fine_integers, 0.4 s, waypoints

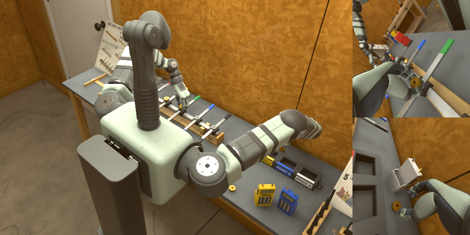R 645 -197 64, -6 8 -99, 76 65 1, 35, tips 12 15 104, 20 63 105, 6 63 105, -9 34 55. L 499 281 91, 1 -1 -100, 18 98 -1, 19, tips 13 -24 104, 20 -56 105, 5 -54 105, -9 -36 47. Base. Camera -374 -527 1031, 55 53 -65, 69 -73 -2
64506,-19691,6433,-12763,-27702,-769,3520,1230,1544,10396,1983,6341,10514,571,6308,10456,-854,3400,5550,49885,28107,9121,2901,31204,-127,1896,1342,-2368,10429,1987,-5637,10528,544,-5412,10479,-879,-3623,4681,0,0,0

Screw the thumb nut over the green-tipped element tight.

64483,-19712,6443,-12757,-27699,-774,3502,1244,1533,10396,1981,6350,10513,571,6345,10458,-856,3399,5559,49815,28104,9028,16104,26939,-144,359,1429,-3608,10113,1891,-4735,10328,545,-4923,10364,-877,-3626,4674,2,-5,2
